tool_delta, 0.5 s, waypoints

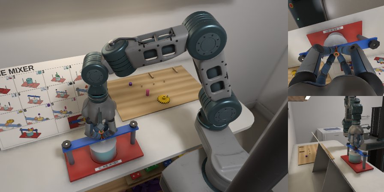R -110 595 474, -1 100 -1, -83 0 55, 16, tips 0 -16 157, 18 0 157, 0 18 157, -16 0 157. Base. Camera 736, 4 66 75, 100 -6 0

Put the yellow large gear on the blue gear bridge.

R500500499500500500516t500492500i507500500m500507500r491500500 B500500500
